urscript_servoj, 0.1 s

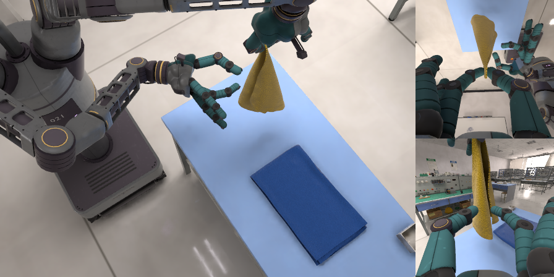R joints -16 98 47 107 -16 -80 23, 502 598 1158, 66 75 3, 75 -66 0, 34, tips 0 -33 232, 37 163 208, 0 30 234, -37 164 207. L joints -7 47 -86 59 26 98 26, 552 681 1358, -27 1 -96, -7 -100 0, 0, tips 0 17 232, 37 -124 232, 0 -11 235, -37 -124 232. Torso joints 213. Camera 1093 176 2396, -34 17 -93, 54 84 -5
servoj([-0.2714, 1.7023, 0.8187, 1.8676, -0.2795, -1.3877, 0.3985]) # right
rq_move(212) # right
set_thumb([0.000, -0.033, 0.232]) # right
set_index([0.037, 0.163, 0.208]) # right
set_middle([0.000, 0.030, 0.234]) # right
set_ring([-0.037, 0.164, 0.207]) # right
servoj([-0.1201, 0.8230, -1.4998, 1.0280, 0.4494, 1.7079, 0.4608]) # left
rq_move(255) # left
set_thumb([0.000, 0.017, 0.232]) # left
set_index([0.037, -0.124, 0.232]) # left
set_middle([0.000, -0.011, 0.235]) # left
set_ring([-0.037, -0.124, 0.232]) # left
set_torso([0.213])

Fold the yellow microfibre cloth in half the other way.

servoj([-0.2780, 1.6437, 0.8770, 1.8829, -0.1597, -1.3509, 0.3517]) # right
rq_move(222) # right
set_thumb([0.000, -0.032, 0.232]) # right
set_index([0.037, 0.164, 0.207]) # right
set_middle([0.000, 0.028, 0.234]) # right
set_ring([-0.037, 0.165, 0.207]) # right
servoj([-0.1596, 0.8112, -1.4881, 1.0809, 0.4098, 1.6464, 0.3580]) # left
set_thumb([0.000, 0.000, 0.225]) # left
set_index([0.037, -0.125, 0.232]) # left
set_middle([0.000, 0.016, 0.222]) # left
